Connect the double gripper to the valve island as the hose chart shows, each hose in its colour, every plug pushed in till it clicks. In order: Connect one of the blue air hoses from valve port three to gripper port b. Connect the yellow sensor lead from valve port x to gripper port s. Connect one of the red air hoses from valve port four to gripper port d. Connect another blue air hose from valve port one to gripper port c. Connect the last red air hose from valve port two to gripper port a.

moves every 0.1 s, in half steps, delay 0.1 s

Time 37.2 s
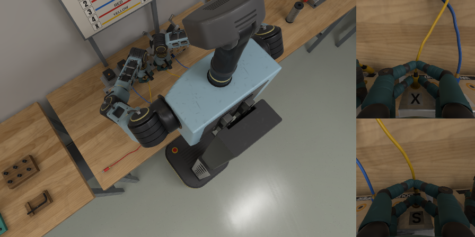C572 R476773414498600503416500446000t519492627i519502625m481504626r481495627e551695412 L452773396499600501422500438000t519506627i519496627m481489629r481512629e438700322

Rt500487504i500519506m500516505r500485504
R501500497m500515504
R501500497499496498500i500511503
R503500497497492499500
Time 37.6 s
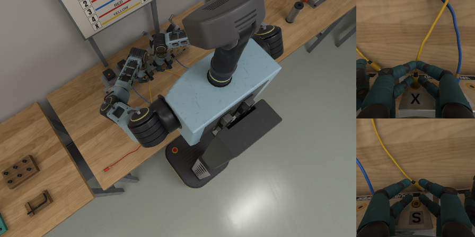C572 R476773414498600503416500446019t519481631i519516630m481516630r481484630e551695412 L452773396499600501422500438000t519506627i519496627m481489629r481512629e438700322

R506500498497488497500
R506500498497488497500 L501498497
hold
R501500497497496499500
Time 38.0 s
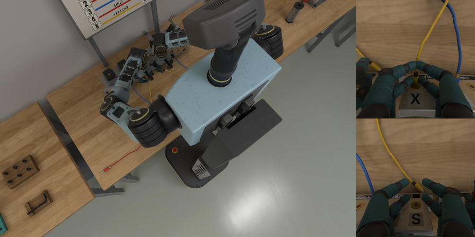C572 R477773414500600501419500441025t519479631i519520631m481520631r481480631e550695412 L452773396499600501422500438000t519506627i519496627m481489629r481512629e438700322

hold
hold
hold
R507498491500498500500
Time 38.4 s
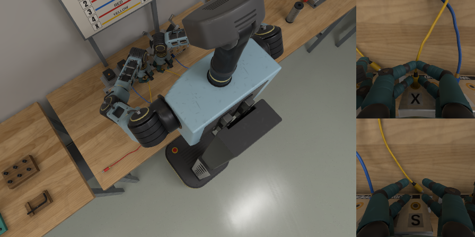C572 R477773414500600500420500440025t519479631i519521631m481520631r481480631e550695412 L452773396500600501422500438000t519506627i519496627m481489629r481511629e438700322

R513498484500494500500
R526500474500488500500
R536504471500480500500
R543506474500470500500
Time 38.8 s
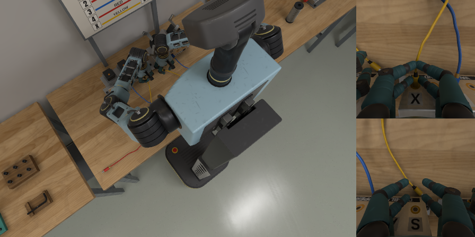C572 R480773411500600500423500436025t519479631i519521631m481520631r481480631e552695413 L452773396500600501422500438000t519506627i519496627m481489629r481511629e438700322

R543508483500464500500
R541510494500460500500
R536510503500458500500
R533510506500458500500
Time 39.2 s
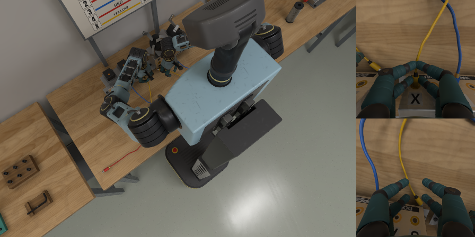C572 R487775409500600500440500420025t519479631i519521631m481520631r481480631e559696415 L452773396500600501422500438000t519506627i519496627m481489629r481511629e438700322

R529508508500460500500e516488513
R524506506500466500500
R519506503500474500500
R513504501
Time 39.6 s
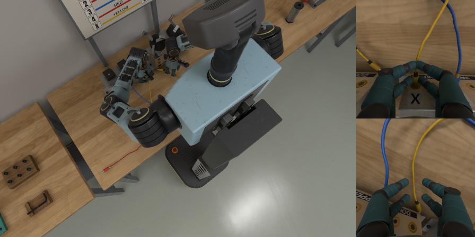C572 R491777411499600500458500409025t519479631i519521631m481520631r481480631e563694417 L452773396500600501422500438000t519506627i519496627m481489629r481512629e438700322

R508502499499494498500
hold
hold
hold
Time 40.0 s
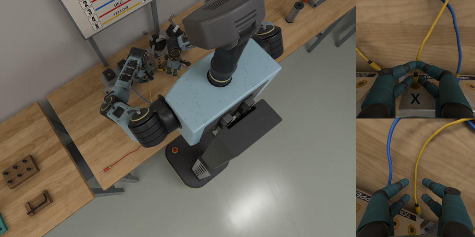C572 R493777411500600500464500407025t519479631i519521631m481520631r481480631e564694417 L452773396500600501422500438000t519506627i519496627m481489629r481511629e438700322

R493506503t500504499i500494499m500494499r500505499
R485518506500500496500t500517494i500475490m500476490r500524490
R481530507t500507498i500490497m500491497r500509497
R481536507499500496500t500518492i500474486m500474486r500526487
R489532504499500498500t500494503i500510504m500509504r500491504
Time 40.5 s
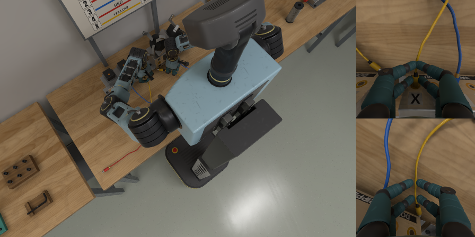C572 R491780412502600500464500407000t519490628i519506627m481507627r481493626e560695416 L452773396499600501422500438000t519506627i519496627m481489629r481511629e438700322

R494522502r500490505
R500510500
Rt500495502i500507503
R502504499t500503501i500498501m500500502r500500502
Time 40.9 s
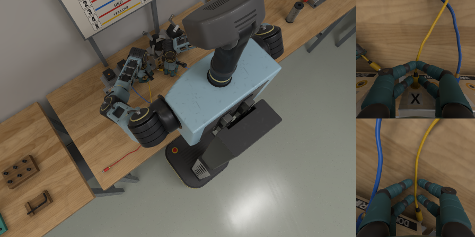C572 R489784413503600499464500407011t519486630i519513630m481511629r481489629e557696414 L452773396499600501422500438000t519506627i519496627m481489629r481511629e438700322

Rr500501502
hold
Rt500505500i500496500m500497501r500503501
Rt500505500i500496501r500504501
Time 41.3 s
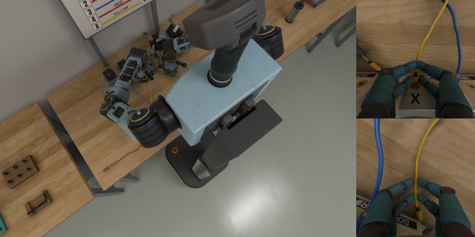C572 R489784413502600499464500407007t519489631i519512631m481512630r481490630e557696414 L452773396499600501422500438000t519506627i519496627m481489629r481511629e438700322

Rt500505500i500496500m500496500
Rt500505500i500495500m500495500r500505500
Rt500506500i500494500m500495500r500505500
Rt500506500m500495500r500505500
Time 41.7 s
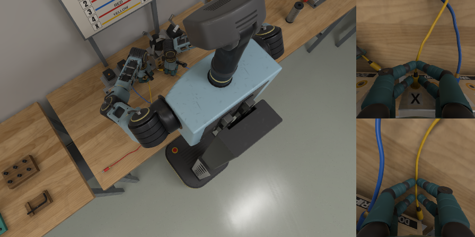C572 R489784413502600500464500407000t519493632i519509631m481511631r481492631e557696414 L452773396499600501422500438000t519506627i519496627m481489629r481511629e438700322

Rt500506499i500493499m500494500r500506500
Rt500503498i500497498m500493499r500507499
Rm500492499r500508499
Rm500491498
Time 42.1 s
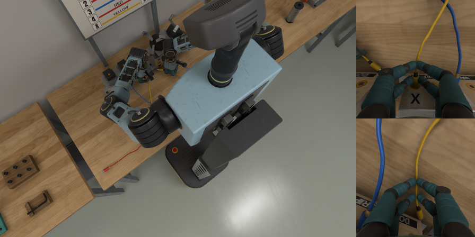C572 R489784413502600500464500407000t519494633i519509633m481510632r481492633e557696414 L452773396499600501422500438000t519506627i519496627m481489629r481511629e438700322

Ri500496498m500493498r500506498
Rt500517491i500475486m500474485r500526485
Rt500530480i500458468m500458466r500542465
Rt500537469i500451449m500450447r500550446
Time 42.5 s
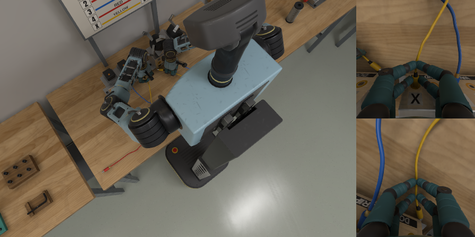C572 R489784413502600500464500407000t519495632i519508632m481508633r481493633e557696414 L452773396499600501422500438000t519506627i519496627m481489629r481511629e438700322

hold
Ri500453450
Rt500535471i500453451m500452449
Rr500548448
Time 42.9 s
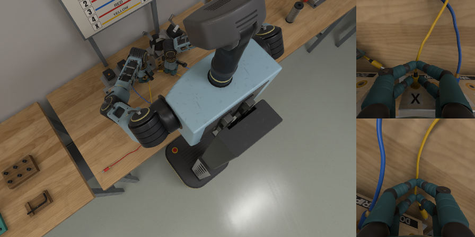C572 R489784413502600500464501407000t519497631i519506631m481507632r481494632e557696414 L452773396499600501422500438000t519506627i519496627m481489629r481511629e438700322

hold
hold
R506508487
R510508477
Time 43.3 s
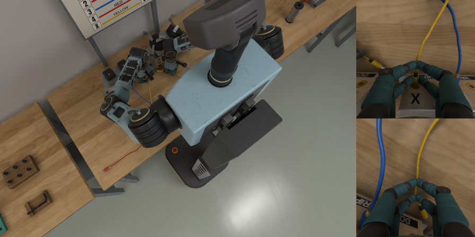C572 R489784413502600500464501407000t519497631i519506631m481507632r481494632e557696414 L452773396499600501422500438000t519506627i519496627m481489629r481511629e438700322

R516508464
R522506457
R522506457
R520506464
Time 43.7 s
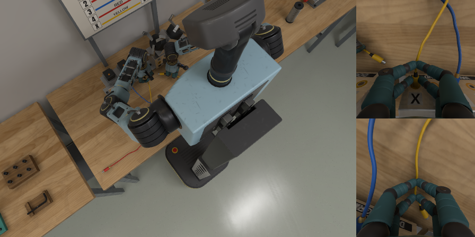C572 R491784408502600500464501407000t519497631i519506631m481507632r481494632e559697414 L452773396500600501422500438000t519506627i519496627m481489629r481511629e438700322

R514506475
hold
hold
hold
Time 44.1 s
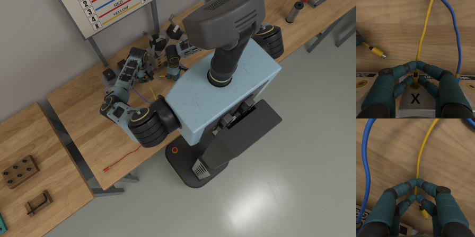C572 R493784405502600500464501407000t519497631i519506631m481507632r481494632e561697414 L452773396500600501422500438000t519506627i519496627m481489629r481511629e438700322

R502506495m500453450
Rt500526480i500461465m500460464r500541463
Rt500505494i500485489m500485488r500515488
Rt500486500i500510499m500510498r500490498
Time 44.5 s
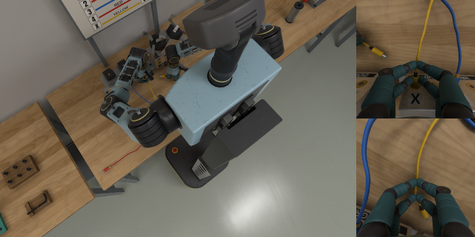C572 R493784405502600500464501407000t519497631i519506631m481507632r481494632e561697414 L452773396499600501422500438000t519506627i519496627m481489629r481511629e438700322

Rt500483501i500516500m500514499r500485499
R504502499t500482501i500518501m500515500r500484500
R504494499t500491501i500511502m500515502r500484502
R504486499500500500500t500496500i500503501m500511501r500488501
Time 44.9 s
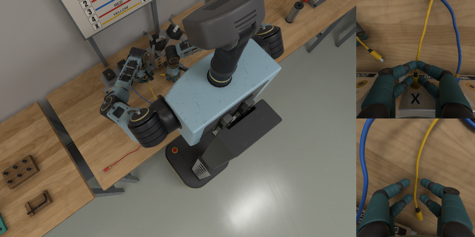C572 R493784405503600499464500407025t519479631i519520630m481518630r481482630e560698414 L452773396500600501422500438000t519506627i519496627m481489629r481511629e438700322

R503470497501500502500t500501500m500506501r500493501
R503460497501500504500t500502500m500498500r500502500
R503458497501500504500m500495500r500505500
R504464499501500504500
